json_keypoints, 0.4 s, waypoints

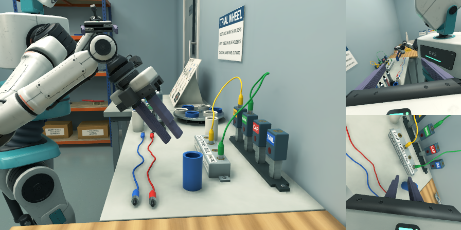R 181 -597 105, 46 -37 -80, 17 -85 49, 30. L 349 46 395, -41 -88 -22, -90 43 -5, 128. Camera -242 -1059 306, 66 71 -23, 73 -68 0
{"right": {"points": [125.4, -552.1, 201.5, 176.9, -575.2, 92.7, 185.4, -618.1, 117.5]}, "left": {"points": [398.8, 152.5, 421.3, 282.7, 78.4, 391.4, 415.9, 14.4, 398.7]}}

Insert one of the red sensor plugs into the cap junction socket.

{"right": {"points": [117.5, -576.9, 212.6, 127.0, -596.5, 91.9, 152.1, -635.8, 110.7]}, "left": {"points": [398.8, 152.4, 421.5, 282.6, 78.3, 391.5, 415.8, 14.3, 398.9]}}
